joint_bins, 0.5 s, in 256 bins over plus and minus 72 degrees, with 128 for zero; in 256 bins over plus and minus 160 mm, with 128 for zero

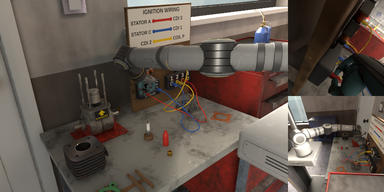R joints -46 90 -78 38 41 83 112, 608 135 84, 21 -2 -98, -8 -100 0, 0, tips 12 30 90, 16 47 92, 6 37 53. Torso joints 586. Base. Camera -75 629 440, 75 -53 -39, -59 -81 -5

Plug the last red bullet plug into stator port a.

130 128 128 124 128 129 129 13 125 111 137 125 144 139 128 128 128 128 128 128 128
